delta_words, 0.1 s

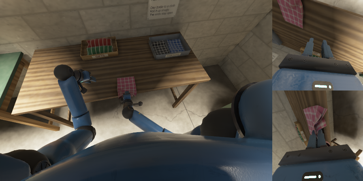R -70 735 377, -11 53 84, 7 85 -52, 8. L -296 593 401, 16 90 41, -95 26 -18, 30. Base. Camera 770, 0 88 48, 100 0 0

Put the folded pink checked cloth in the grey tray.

R up 18 away 8 tipnear 1 close 2 L right 0 B500500500
